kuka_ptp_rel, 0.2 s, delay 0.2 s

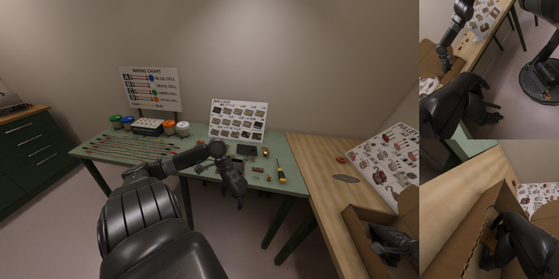R joints 59 9 -58 42 46 -44 -16, 675 -95 1, 17 -20 -97, 76 65 0, 31, tips 16 15 107, 16 78 107, 7 44 67, -10 42 59, -22 41 54. L joints -7 57 12 124 93 -88 -51, 282 296 122, -1 0 -100, -18 98 0, 40, tips 15 -9 124, 15 -85 125, 7 -43 74, -10 -40 66, -21 -39 59. Torso joints 368. Base. Head 57 34. Camera 41 77 629, 44 69 -57, 84 -54 0

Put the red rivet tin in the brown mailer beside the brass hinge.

R: PTP_REL {A1 1.88, A2 2.51, A3 0.78, A4 6.73, A5 -0.52, A6 -5.92, A7 2.72}
R: GRIP(31.2)
R: SET_middle({middle_x 0.0, middle_y 0.2, middle_z 1.4})
R: SET_little({little_x 0.4, little_y -1.0, little_z 1.6})
L: GRIP(40.0)
